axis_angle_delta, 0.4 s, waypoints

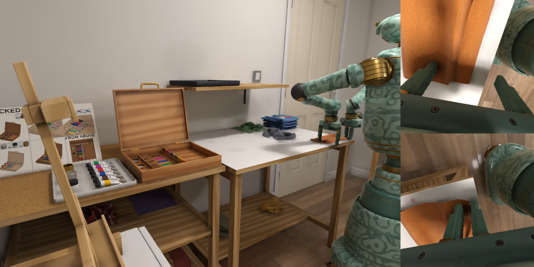R 329 -128 16, 0 0 -100, -100 -2 0, 14. L 336 64 15, -1 1 -100, -100 -2 1, 98. Base. Camera -529 1419 397, 85 -47 -23, -49 -87 0

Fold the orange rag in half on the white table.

right position: 0.1 0.0 -0.1; gripper: 0.8
left position: -0.2 0.0 -0.1; rotation: -0.06 1.00 -0.03 0.7; gripper: 9.8
base: 0.0 0.0 0.0
